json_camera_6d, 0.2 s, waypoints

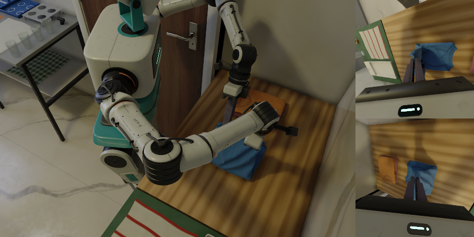R 273 69 989, 18 29 94, -48 86 -18, 6. L 177 20 1036, -14 86 49, 48 -37 79, 4. Base. Camera 1013, -1 -64 -77
{"right": {"position": [0.273, 0.069, 0.989], "rotation": [0.860, 0.415, -0.296, -0.477, 0.860, -0.179], "gripper": 0.006}, "left": {"position": [0.177, 0.020, 1.036], "rotation": [-0.864, -0.349, 0.364, 0.484, -0.368, 0.794], "gripper": 0.004}, "base": [0.000, 0.000, 0.000]}

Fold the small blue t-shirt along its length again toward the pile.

{"right": {"position": [0.265, 0.081, 0.979], "rotation": [0.843, 0.436, -0.314, -0.504, 0.845, -0.178], "gripper": 0.007}, "left": {"position": [0.171, 0.030, 1.028], "rotation": [-0.847, -0.368, 0.383, 0.508, -0.352, 0.786], "gripper": 0.003}, "base": [0.000, 0.000, 0.027]}
